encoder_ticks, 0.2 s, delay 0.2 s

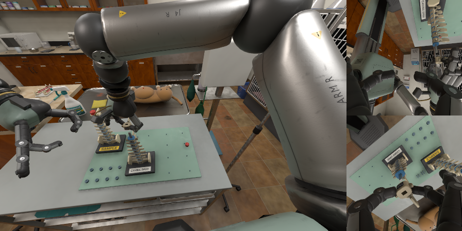R joints 128 0 -101 92 -70 33 132, 467 106 304, 8 10 -99, 58 81 13, 26, tips 0 -23 129, 23 78 145, 0 20 130, -23 78 145. L joints 147 65 -131 109 -71 72 -61, 388 241 369, -34 -69 -64, 90 -44 0, 34, tips 0 27 129, 23 -103 129, 0 -25 131, -23 -100 131. Torso joints 782. Base. Camera 137 -12 636, 73 -14 -67, -18 -98 0
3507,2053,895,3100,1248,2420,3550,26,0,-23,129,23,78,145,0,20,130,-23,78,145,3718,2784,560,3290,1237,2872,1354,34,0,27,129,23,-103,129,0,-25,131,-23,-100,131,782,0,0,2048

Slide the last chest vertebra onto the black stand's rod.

3501,2042,892,3097,1244,2423,3551,11,0,-18,127,23,78,145,0,13,127,-23,77,145,3718,2784,559,3290,1237,2872,1354,34,0,27,129,23,-103,129,0,-24,131,-23,-103,128,782,0,0,2048
